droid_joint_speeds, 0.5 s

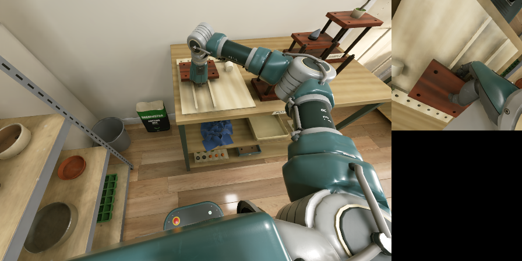R joints 83 34 -83 79 -109 81 49, 692 -156 871, 81 -6 -59, -58 4 -81, 43, tips 15 18 124, 23 77 126, 7 76 125, -10 40 66, -21 39 60. Torso joints 595. Base. Camera 122 -17 1301, 51 -11 -85, -20 -98 0

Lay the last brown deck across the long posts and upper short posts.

[-0.09, 0.22, -0.07, 0.54, -0.69, -0.30, 0.50, 0.56, 0.000, 0.000, 0.000, 0.001, -0.001, -0.002, 0.000, 0.000, 0.000, 0.000, 0.000, 0.000, 0.000, 0.000, 0.000, 0.000, 0.000, 0.000, 0.000]
